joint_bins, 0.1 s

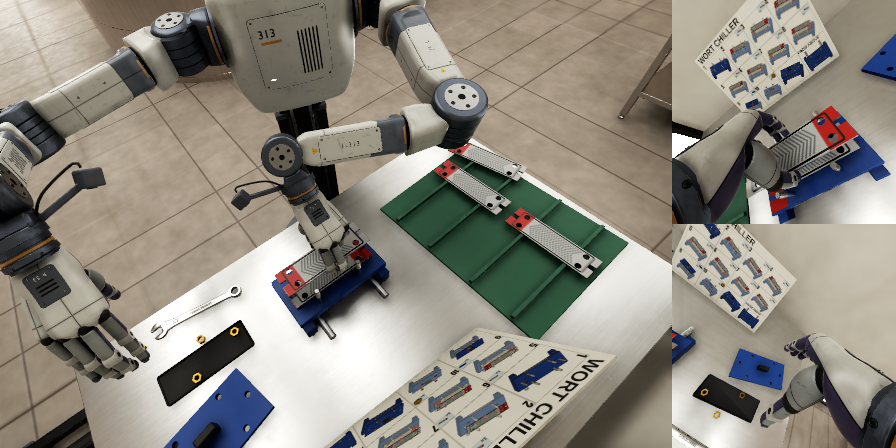R joints 86 61 -67 87 85 -73 3, 624 -349 292, 0 0 -100, 93 37 0, 96, tips 15 -12 123, 21 106 124, 4 106 125, -13 107 122, -28 104 102. L joints 77 6 -88 100 42 -107 108, 507 -55 127, 0 0 -100, -93 -37 0, 54, tips 15 -11 125, 24 -81 125, 7 -80 125, -11 -43 56, -22 -42 51. Torso joints 745. Base. Camera 875 -59 745, -57 6 -82, 25 96 -10

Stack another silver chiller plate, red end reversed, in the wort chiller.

128 128 128 128 128 128 128 255 128 128 128 128 128 128 128 128 128 128 128 128 128 128 128 128 128 125 128 128 130 130 104 128 128 128 128 128 128 128 128 128 128 128 128 128 128 128 128 128 128 128
